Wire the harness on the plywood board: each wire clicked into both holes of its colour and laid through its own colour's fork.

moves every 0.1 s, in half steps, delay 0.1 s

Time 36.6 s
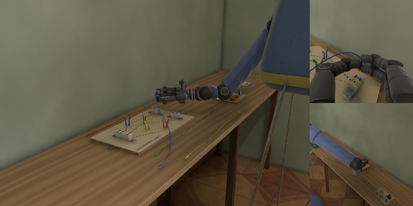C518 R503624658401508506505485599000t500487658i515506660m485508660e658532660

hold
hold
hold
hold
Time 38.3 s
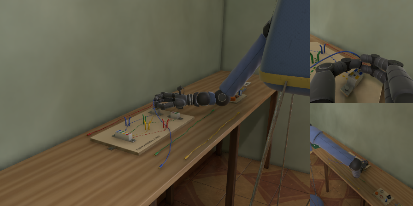C518 R501633659401508506505485599000t500488658i515506660m485508660e653538658

R496502498
hold
R502504496
R504506496
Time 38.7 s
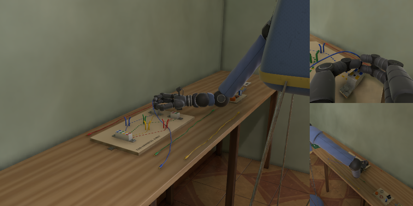C518 R500634659401508506505485599000t500488658i515506660m485508660e652539658

R509506495
R509508495
R506508498
hold
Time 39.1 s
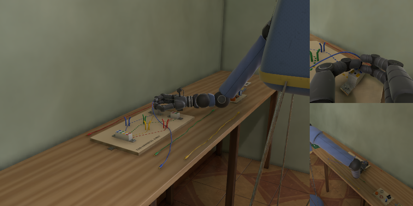C518 R501635659401508506505485599000t500488658i515506660m485508660e652540657

hold
R504506496t500506496i500496497m500494497
R504508496t500511494i500492496m500491495
R504510496t500514491i500490494m500488493
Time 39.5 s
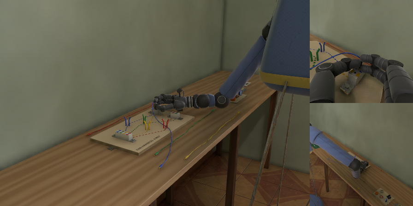C518 R501635659401508506505485599000t500488658i515506660m485508660e652540657

R504514496i500490494
R504516496t500514491i500490494m500487493
R504518496
R504518496
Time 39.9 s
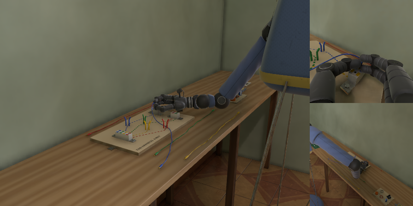C518 R501636659400508506505485599000t500488658i515505659m485508660e651541657

Ri500490494
hold
hold
R504510496t500512492i500492495m500489494
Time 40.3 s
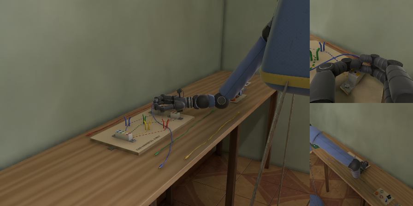C518 R501636659401508506505485599000t500488658i515505659m485508660e651541656

R504502496t500505496i500500498m500497497
R504500496t500496499i500509500m500506499
R507498496499500499500t500493500i500512501m500509500
R524492494495500497500t500493501i500512502m500510501
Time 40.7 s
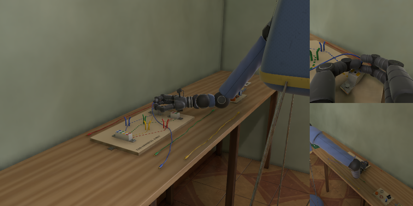C518 R501636659401508506505485599000t500488658i515507659m485509659e652541657

R536478492488502495500i500508501m500508501e529470512
R525456492485502495500i500502500m500502500e529456517
R498444489485500495500
R468458488492500497500m500498500
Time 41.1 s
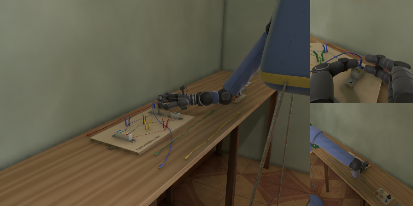C518 R506632659401512507506493600015t500481659i515518660m485519660e657534659

R454484484t500501500
R459496472
R475498466
R490498474
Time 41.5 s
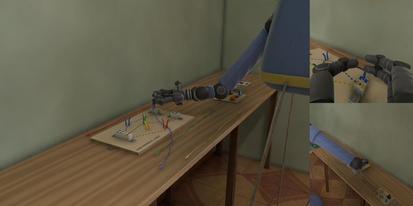C518 R498627655401514507506496600013t500481659i515517660m485517660e655533660

R498496486
hold
hold
R499504496m500497499
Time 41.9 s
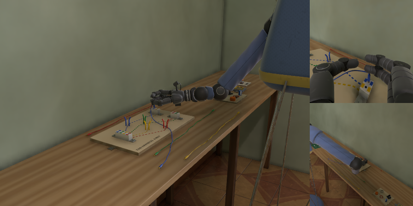C518 R497627652401514507506496600014t500482659i515517660m485519661e654534660

R498508494e487506498
R498510494m500497499
R498510494m500497499
R500512494m500497499
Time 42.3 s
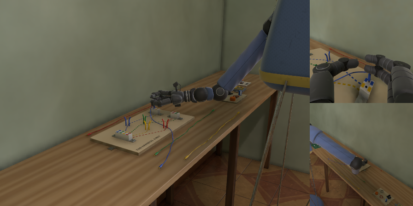C518 R497628652401514507506496600014t500482659i515517660m485518660e653534660

R503512497m500497499
R503516497
R503520497
R504524496m500498500
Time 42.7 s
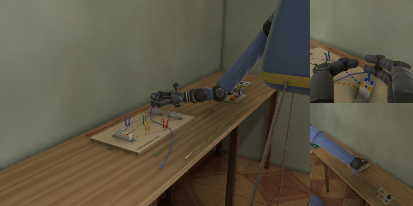C518 R496629652401514507506495600013t500482659i515517660m485516659e652535659

R506526498m500499501
R507526496
R507526496
Rm500500502
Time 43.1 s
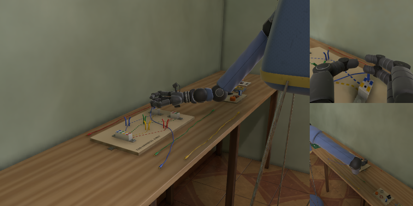C518 R496629653401514507506494600012t500482659i515517660m485515659e652535659

Rm500501502
hold
Rm500502502
hold
R509524495m500502502
R510522496m500503502
Rm500503502
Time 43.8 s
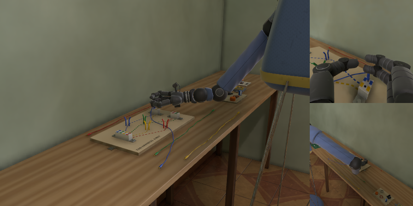C518 R496629653401514507506494600012t500482659i515517660m485516660e652535659

R509524498m500503502
R510528496
R507528496
R506526495m500502502
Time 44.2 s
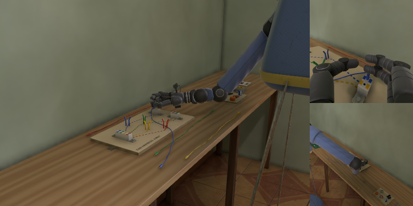C518 R497630653401514507506494600013t500482659i515517660m485517660e652536659

R506528495
hold
hold
R506508495t500492500i500507500m500510502
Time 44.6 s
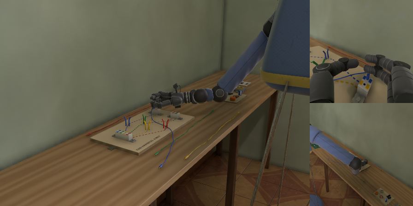C518 R497630653401514507506494600013t500482659i515517660m485517660e652536659

R510488494m500512502e510490505
R533476489m500512501
R558462484504498502500m500509501
R564444457526490496500m500505500
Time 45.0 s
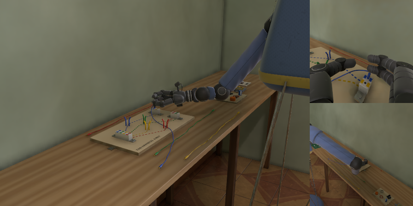C518 R501628652401515507506495600029t500474659i515524660m485528661e655533660

R550424429549482489500m500497499e548428521
R534426409566476484500m500495499e536422522
R524438401575470482500m500495499e527430519
R515458399579464481500m500497499e515446514
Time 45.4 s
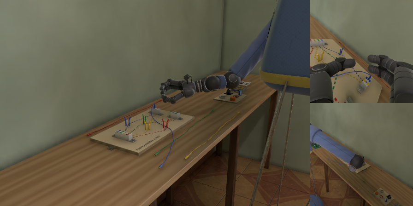C518 R511614637403523501492459591029t500474659i515524660m485527661e666520664

R506476398580462482500e499462511
R502488402580458482500e482470510
R497496406578456482500e471476510
R496498410576454483500e465472512
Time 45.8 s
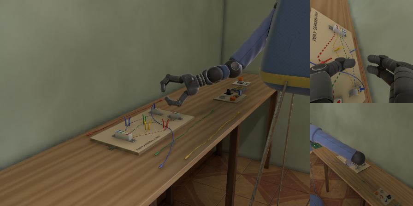C518 R512610617408537493464420548028t500474659i515524660m485525660e666511667

R497498412573454483500e457474512
R495498413572450485500e448474511
R495500416569448484500e443474511
R495498419567446486500e431470510
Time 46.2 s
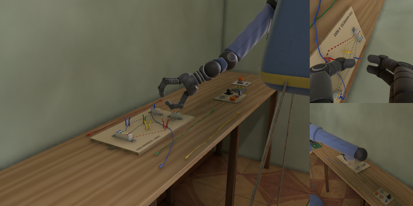C518 R511611599416553487449415487028t500474659i515524660m485525660e657506669

R495500419566444484500e417468509
R495502422563442484500e405464507
R495504422560440484500e388462500
R495504422558438484500e373454495
